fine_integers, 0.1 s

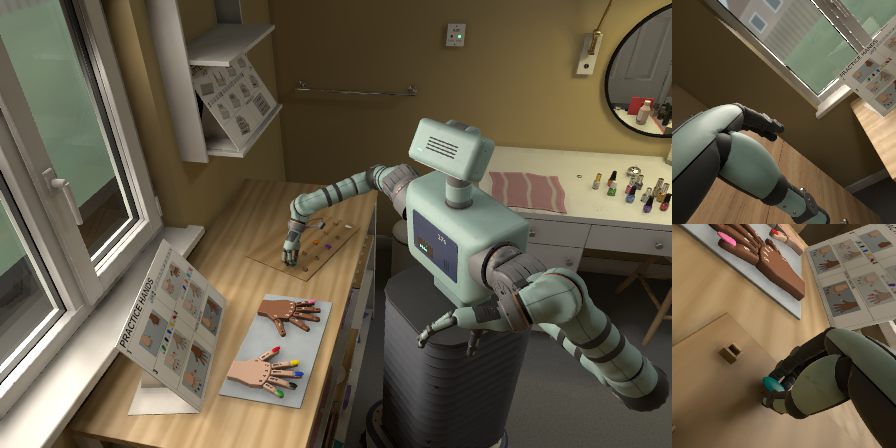R 311 -494 805, 3 2 -100, 86 50 4, 10, tips 12 27 105, 18 50 106, 3 51 105. L 355 362 1250, 38 -18 -91, -82 38 -42, 81, tips 13 10 103, 18 -89 104, 3 -90 105. Base. Camera 783 802 1930, -37 -73 -58, -88 47 -3
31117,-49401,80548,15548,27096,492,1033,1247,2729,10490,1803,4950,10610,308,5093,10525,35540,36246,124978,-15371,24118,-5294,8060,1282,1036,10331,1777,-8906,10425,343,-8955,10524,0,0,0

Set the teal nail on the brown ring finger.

31081,-49421,80548,15548,27097,498,0,1336,3375,10332,1768,4452,10456,315,5012,10470,35505,36242,124990,-15374,24120,-5292,8060,1271,1034,10331,1783,-8905,10425,343,-8955,10524,-2,-2,-3
